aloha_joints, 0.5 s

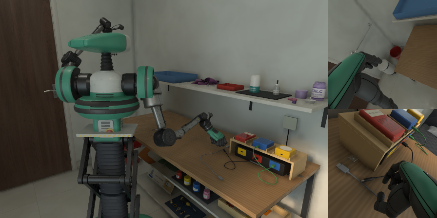R joints -16 11 49 107 -13 -85 86, 174 -643 45, 19 -12 -97, -58 -81 -1, 10, tips 17 29 106, 18 65 107, 6 43 74, -9 40 66, -21 39 59. L joints 114 20 -54 79 68 -115 49, 484 77 626, 0 0 -100, -100 0 0, 96, tips 15 12 123, 21 -106 124, 4 -106 125, -13 -107 122, -28 -104 102. Torso joints 326. Base. Camera -1097 -319 636, 97 2 -26, 2 -100 -1
[1.985, 0.356, -0.947, 1.377, 1.178, -2.011, 0.848, 1.00, 0.015, 0.012, 0.123, 0.021, -0.106, 0.124, 0.004, -0.106, 0.125, -0.013, -0.107, 0.122, -0.028, -0.104, 0.102, -0.285, 0.194, 0.855, 1.864, -0.230, -1.487, 1.509, 0.11, 0.017, 0.029, 0.106, 0.018, 0.065, 0.107, 0.006, 0.043, 0.074, -0.009, 0.040, 0.066, -0.021, 0.039, 0.059, 0.326, 0.000, 0.000, 0.000]

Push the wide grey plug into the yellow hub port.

[1.984, 0.358, -0.946, 1.379, 1.179, -2.012, 0.849, 1.00, 0.015, 0.012, 0.123, 0.021, -0.106, 0.124, 0.004, -0.106, 0.125, -0.013, -0.107, 0.122, -0.028, -0.104, 0.102, 0.035, 0.358, 0.765, 1.487, -0.393, -1.602, 1.732, 0.11, 0.017, 0.029, 0.106, 0.018, 0.065, 0.107, 0.006, 0.043, 0.075, -0.009, 0.040, 0.066, -0.021, 0.039, 0.060, 0.327, 0.000, 0.000, 0.000]
